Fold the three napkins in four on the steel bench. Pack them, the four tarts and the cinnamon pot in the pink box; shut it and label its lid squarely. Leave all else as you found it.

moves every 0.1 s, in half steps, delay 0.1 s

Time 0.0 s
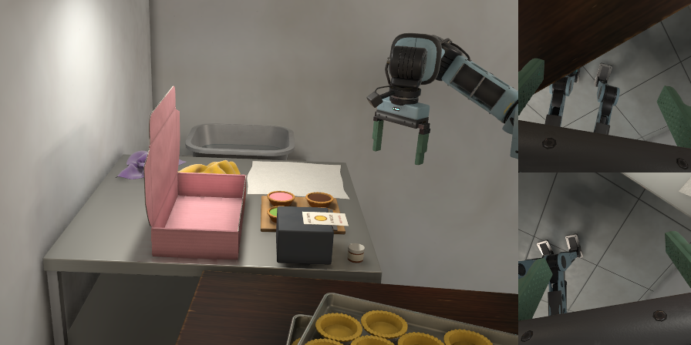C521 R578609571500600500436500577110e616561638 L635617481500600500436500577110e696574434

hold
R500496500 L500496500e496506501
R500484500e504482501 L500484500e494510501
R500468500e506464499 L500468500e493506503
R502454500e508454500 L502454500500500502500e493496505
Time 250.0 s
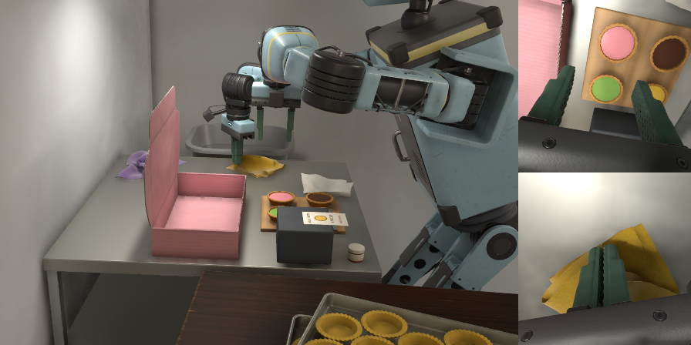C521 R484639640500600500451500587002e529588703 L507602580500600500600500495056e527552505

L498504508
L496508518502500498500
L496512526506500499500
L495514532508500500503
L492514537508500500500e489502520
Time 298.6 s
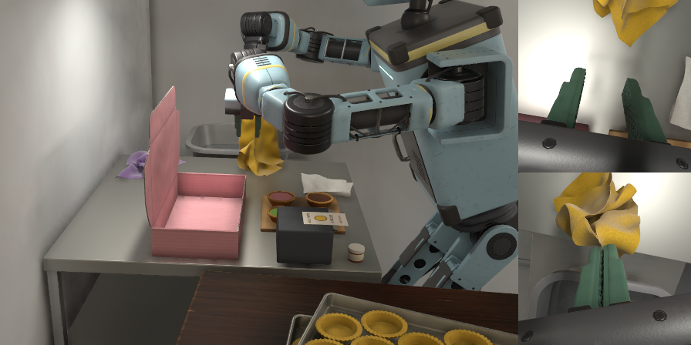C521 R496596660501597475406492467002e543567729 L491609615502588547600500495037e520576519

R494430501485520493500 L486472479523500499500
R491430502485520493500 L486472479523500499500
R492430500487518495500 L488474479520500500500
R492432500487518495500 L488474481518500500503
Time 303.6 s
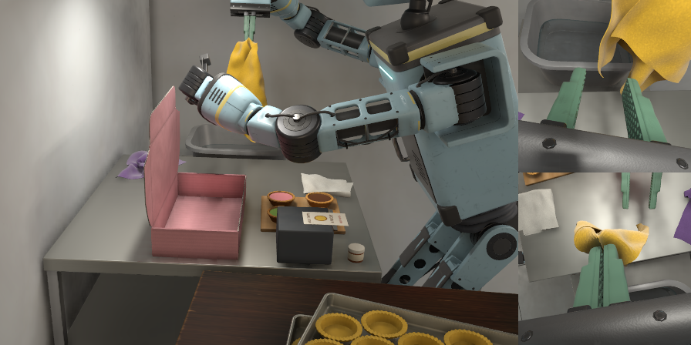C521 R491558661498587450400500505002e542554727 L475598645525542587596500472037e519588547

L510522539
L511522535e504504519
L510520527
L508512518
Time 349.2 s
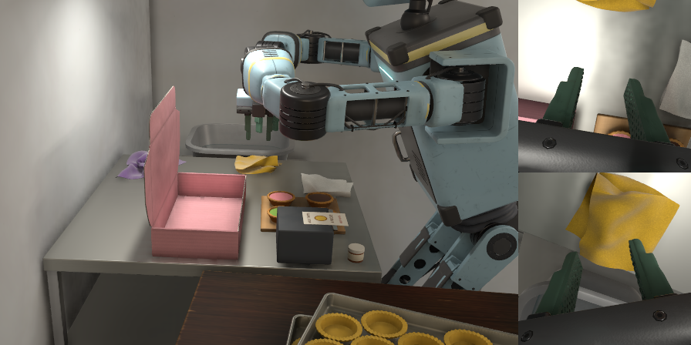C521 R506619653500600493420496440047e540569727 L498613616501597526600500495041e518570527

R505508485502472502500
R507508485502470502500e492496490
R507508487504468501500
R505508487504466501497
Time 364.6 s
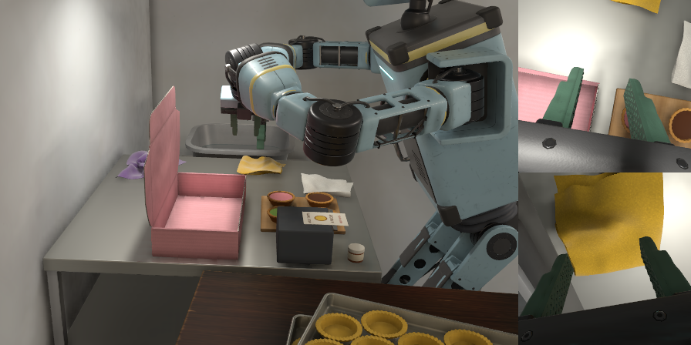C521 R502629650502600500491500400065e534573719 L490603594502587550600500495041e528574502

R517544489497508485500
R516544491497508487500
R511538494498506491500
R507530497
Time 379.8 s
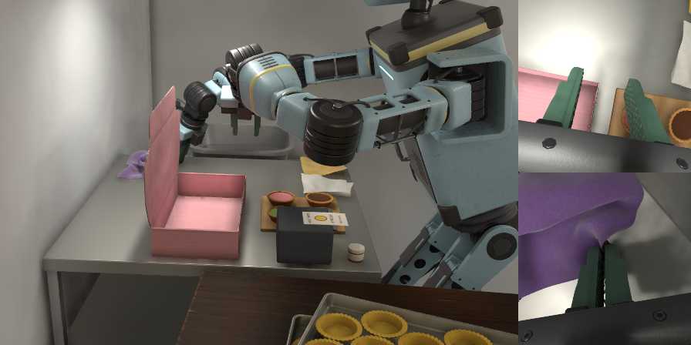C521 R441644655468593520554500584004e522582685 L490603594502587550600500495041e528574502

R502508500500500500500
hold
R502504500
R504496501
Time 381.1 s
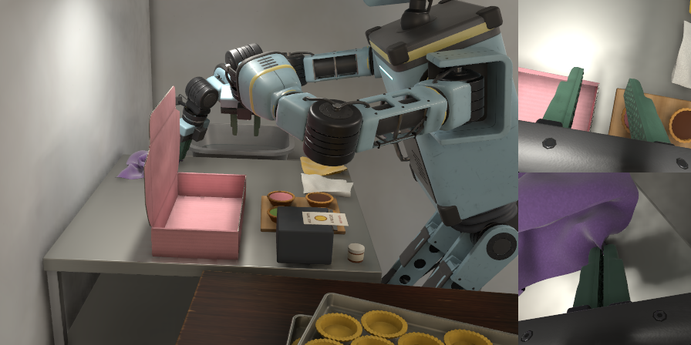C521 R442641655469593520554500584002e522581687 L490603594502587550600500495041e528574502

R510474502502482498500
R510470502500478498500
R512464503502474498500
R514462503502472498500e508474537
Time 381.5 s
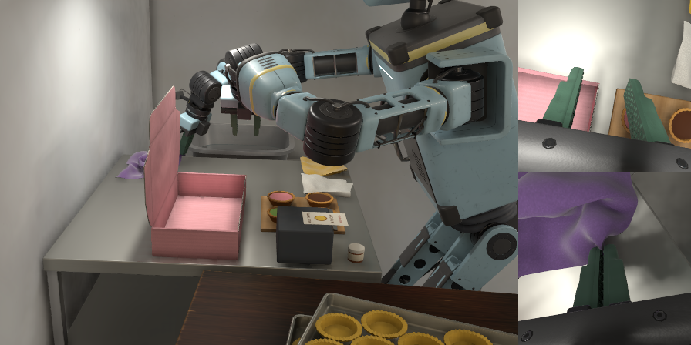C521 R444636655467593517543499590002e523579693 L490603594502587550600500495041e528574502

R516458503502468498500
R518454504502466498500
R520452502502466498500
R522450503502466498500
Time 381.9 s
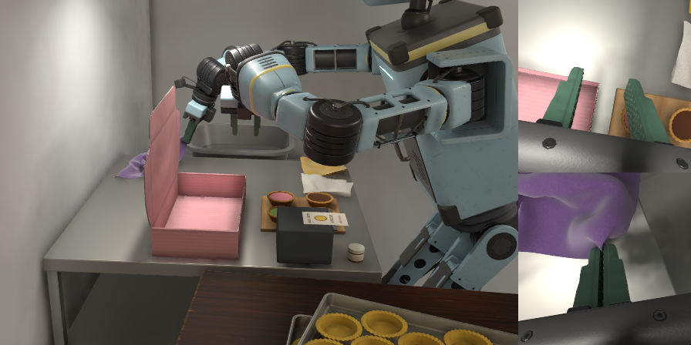C521 R448627656464593511521497598002e525574701 L490603594502587550600500495041e528574502

R522452503502464498500
R521452505502464498500
R521452505502466498500
R522452503502468498500
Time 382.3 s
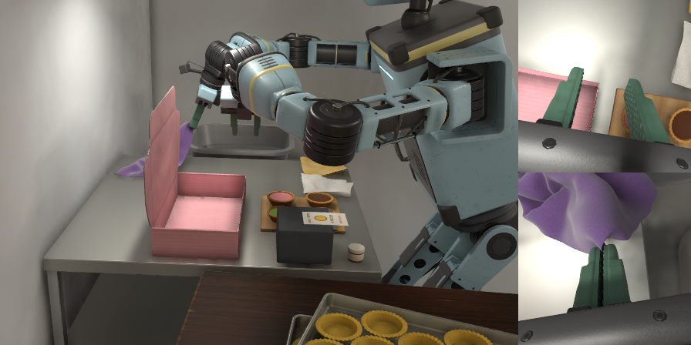C521 R452616656463593503494495600002e528569709 L490603594502587550600500495041e528574502

R522452503502468500500e514474528
R524452503500470502500e518476531
R526452504498470502500e516480528
R528450504496468499500 L499500504
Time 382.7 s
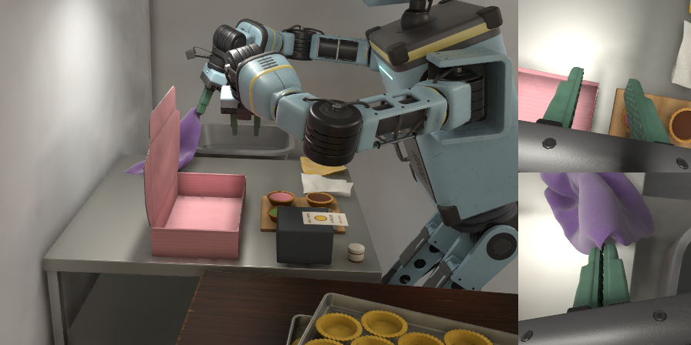C521 R457606657462592495471494596002e531564715 L490603593502587550600500495041e528574502

R529448506498468500500 L499500506502500498500
R529446506498468502500 L496496507504500499500
R532448505498468502500 L496498507506500499500
R532448505498468502500 L498496510506500501500
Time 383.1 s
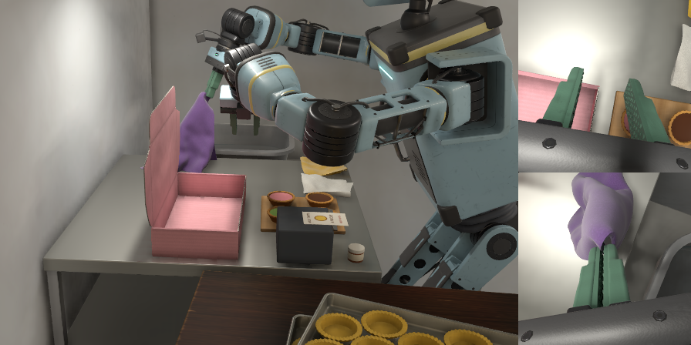C521 R464595658464592484449495586002e536561721 L489602595503586551600500495041e528574503

R532448505498470502500 L497496512506500501500
R530452504498470500500 L495494513508500500500
R529454506498470500500 L493494513509500498500e500500502
R528456504496468501500 L495494513508500500500
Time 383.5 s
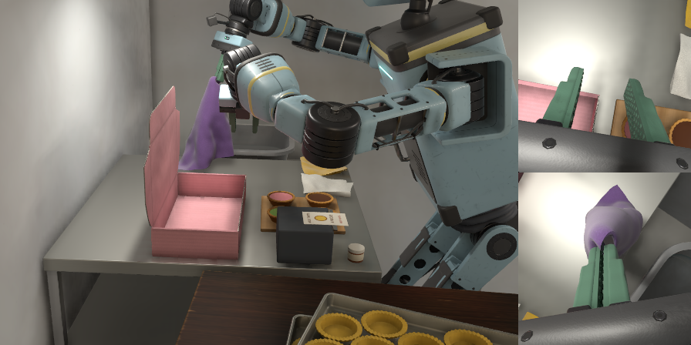C521 R471583659468591474431496572002e539558725 L489601597503583556600500495041e528575503

R528458502496468501500 L495494515508500500500
R530460503496468499500 L495496515508500500500
R530458503496468499500e507486506 L495494515510500500500
R530458503494466499500e510486508 L495494515510500500500
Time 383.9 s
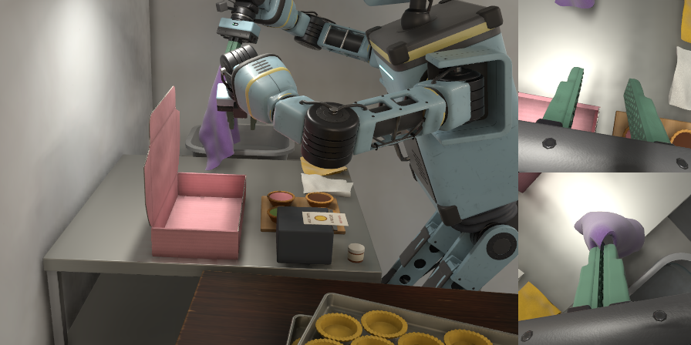C521 R477574660474590465416497554002e542556727 L487600600503579561600500495041e527576504

R532460505494464499500 L495494513508500500500
R532460505494466499500 L495494513508500500500
R530462504494468499500 L495496513508500500500
R528466502496470499500 L495496511508500500500
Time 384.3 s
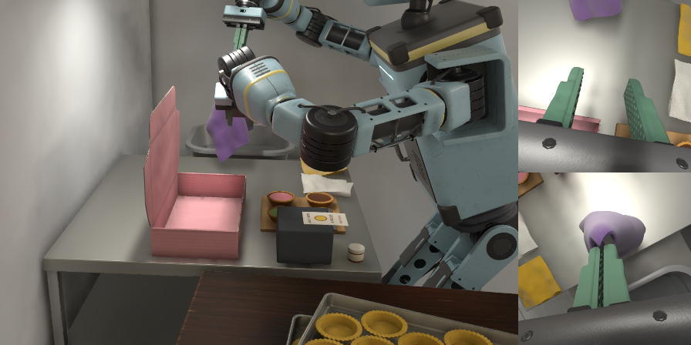C521 R484565661485588456405499531002e543554728 L486599603503575566600500495041e527578505

R524470501496472499500 L495496511506500499500
R520474500496476499500 L496496509504500499500
R516482501498482500500 L498498508504500501500
R512488503498488500500 L499498506504500501500
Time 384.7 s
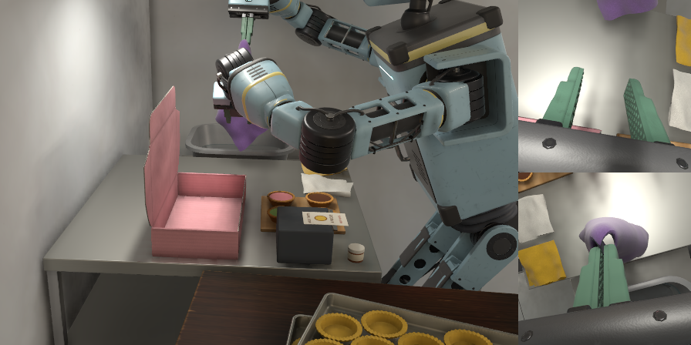C521 R489558661496587451400500509002e542552728 L485598606504572570600499495041e527579506

hold
R500498500500498500500
hold
hold
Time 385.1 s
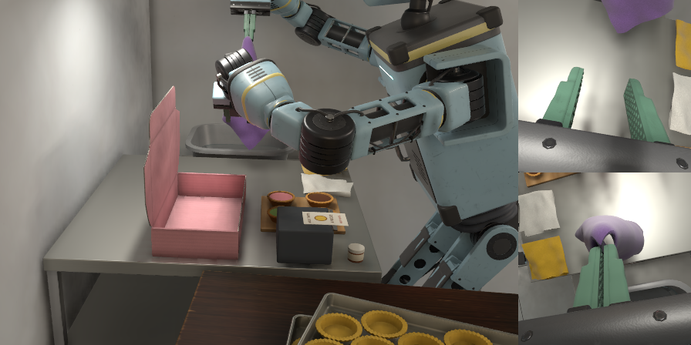C521 R491556661498587450400500505002e542552727 L485598606503571571600500495041e527580506

hold
hold
hold
hold
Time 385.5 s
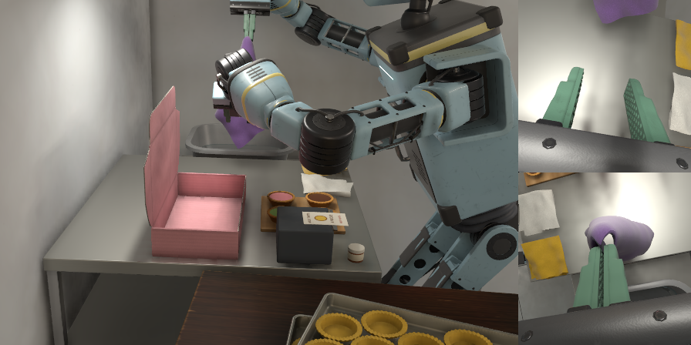C521 R490556661498587450400500505002e542552727 L485598606503571571600500495041e527580506

hold
hold
hold
hold
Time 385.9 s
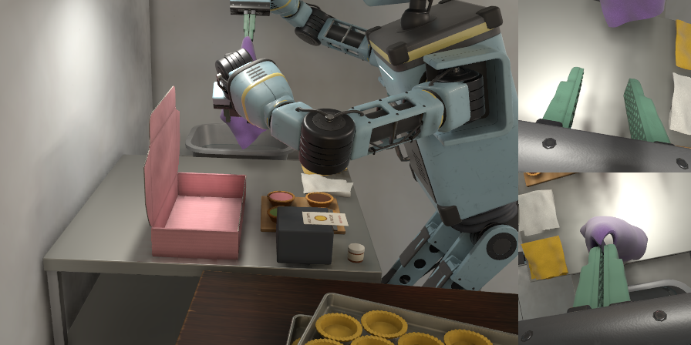C521 R490556661498587450400500505002e542552727 L485598606503571571600500495041e527580506

hold
hold
hold
hold
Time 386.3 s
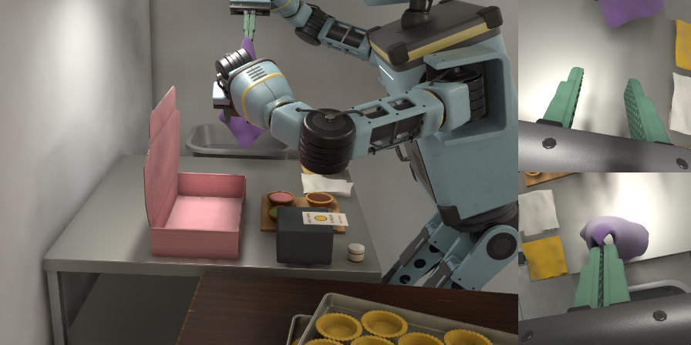C521 R490556661498587450400500505002e542552727 L485598606503571571600500495041e527580506

hold
hold
hold
hold
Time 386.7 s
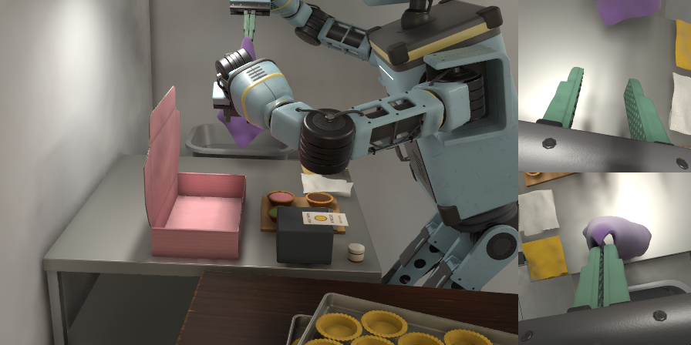C521 R490556661498587450400500505002e542552727 L485598606503571571600500495041e527580506

hold
hold
hold
hold
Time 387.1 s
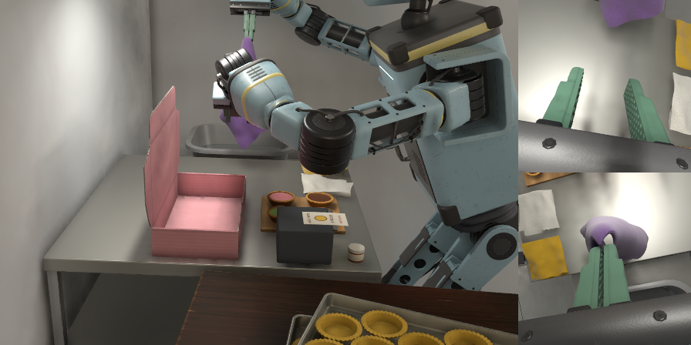C521 R490556661498587450400500505002e542552727 L485598606503571571600500495041e527580506

hold
hold
hold
hold
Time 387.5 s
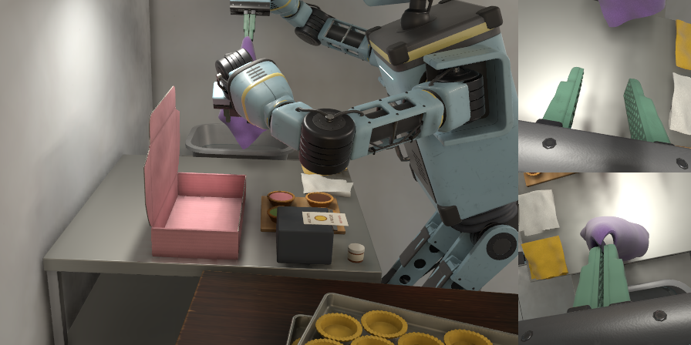C521 R490556661498587450400500505002e542552727 L485598606503571571600500495041e527580506

hold
hold
hold
hold
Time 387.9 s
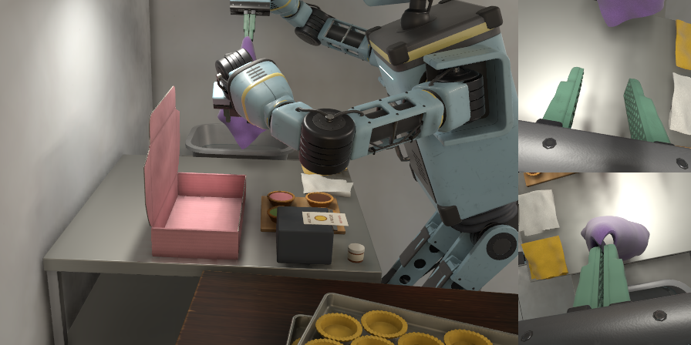C521 R490556661498587450400500505002e542552727 L485598606503571571600500495041e527580506

hold
hold
hold
hold
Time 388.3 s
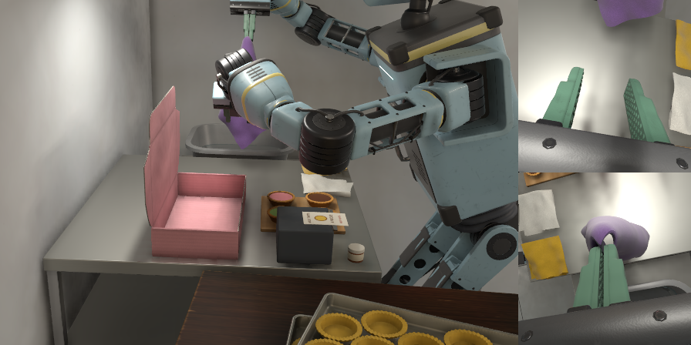C521 R490556661498587450400500505002e542552727 L485598606503571571600500495041e527580506

hold
hold
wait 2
R500498500500506500500
R498494500500512500500
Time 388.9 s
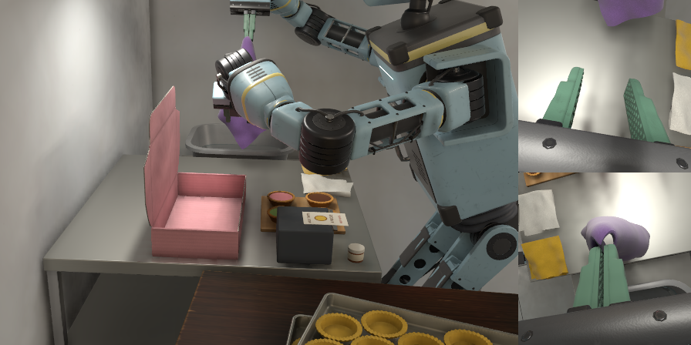C521 R490556661497587450400500505002e542552727 L485598606503571571600500495041e527580506

R497492497500518500500
R495492497500522500500
R493490496500524500500
R492488498500526500500
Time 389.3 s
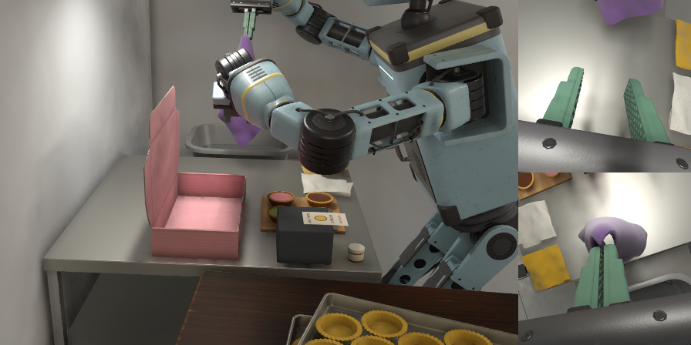C521 R489555661490587451402500520002e543551728 L485598606503571571600500495041e527580506

R493488496500530500500e511482506
R493488496500532502500e511484506
R492486498500532502500e505488503
R490490498500534500500e502488498
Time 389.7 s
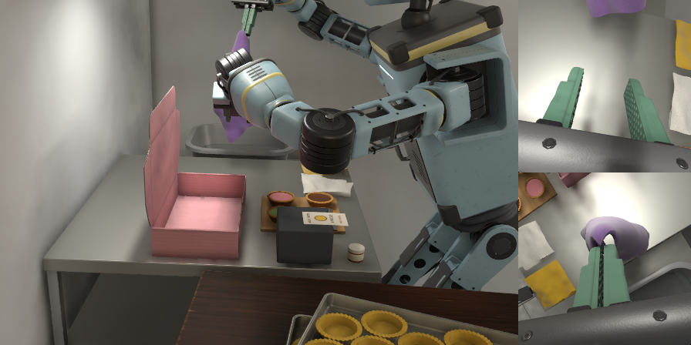C521 R488552660479587455409500541002e545548729 L485598606503571571600500495041e527579506

R491488496500536500500e504484499
R493488496500536500500e504484499
R492488498500534500500
R492488498500534500500
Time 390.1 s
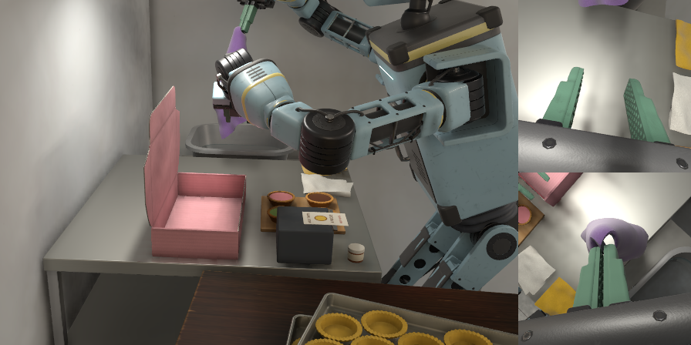C521 R486549659468587461423500564002e545545729 L485597606503571571600500495041e527580506

R492492498500532500500
R492490498500530502500
R492492498500530502500
R493492496500532500500
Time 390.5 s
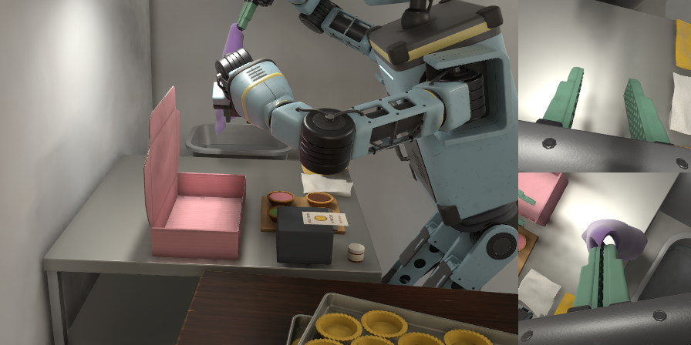C521 R484547659459586471442500582002e545542727 L485598606503571571600500495041e527579506

R491494496500532500500
R490494498500534502500
R492492498500536502500e501476488
R493492496500536502500
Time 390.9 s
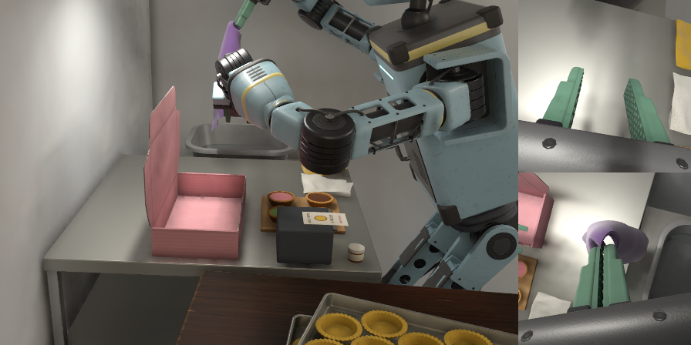C521 R482546659453586481462500592002e544539725 L485598606503571571600500495041e527579506

R493492496500536502500
R491492496500536502500
R490494498500534502500
R492494498500534502500
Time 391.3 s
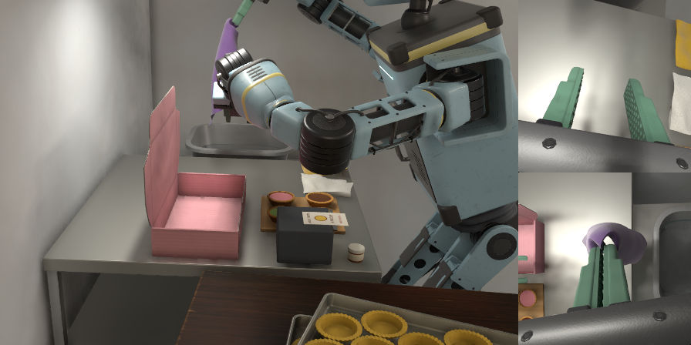C521 R480545658448586495491500600002e542534719 L485598606503571571600500495041e527579506

R494494499500532502500
R495494497500530500500
R495496497500528500500
R495496497500526502500
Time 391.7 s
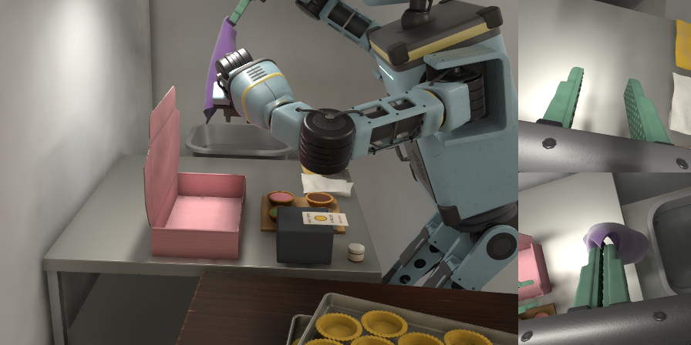C521 R479543657448585506511500599002e541531715 L485598606503571571600500495041e527579506

R495496497500522502500e500480482
R496496499502520500500
R498498500500516500500e505478487
R498500500500510500500
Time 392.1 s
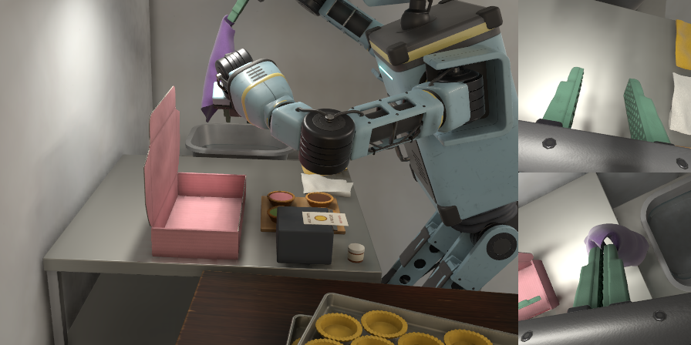C521 R478543657450585515529500596002e540526710 L485598606503571571600500495041e527580506

hold
hold
hold
hold
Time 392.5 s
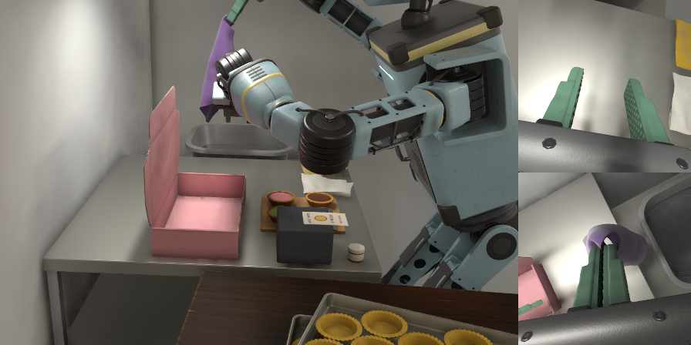C521 R478543657450585516530500595002e541525710 L485598606503571571600500495041e527579506

hold
hold
hold
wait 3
L505496505502494500500
